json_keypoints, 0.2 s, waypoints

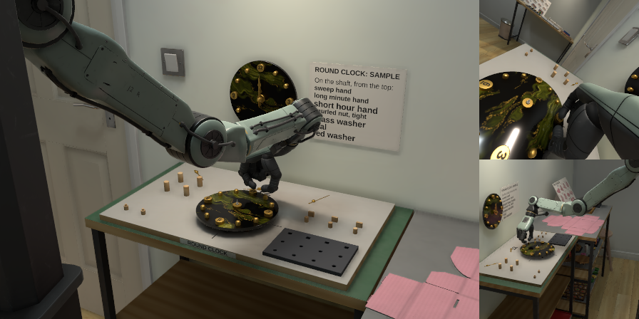R 663 -219 913, 0 1 -100, 47 88 1, 8, tips 23 37 128, 24 76 131, 8 52 90, -14 48 80. Base. Camera -572 -467 1517, 90 22 -38, 23 -97 -2
{"arm": {"points": [662.3, -219.6, 1033.3, 656.3, -231.1, 913.2, 669.4, -206.6, 913.4], "thumb": [22.6, 37.2, 128.3], "index": [23.8, 75.7, 131.0], "middle": [8.0, 52.3, 89.5], "ring": [-13.6, 48.2, 79.7]}, "base": [0.0, 0.0, 0.000]}

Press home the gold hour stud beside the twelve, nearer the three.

{"arm": {"points": [658.6, -231.7, 1033.1, 653.4, -243.9, 913.0, 664.7, -218.0, 913.2], "thumb": [22.5, 37.2, 128.3], "index": [23.7, 75.6, 131.0], "middle": [8.0, 52.4, 89.2], "ring": [-13.6, 48.2, 79.0]}}
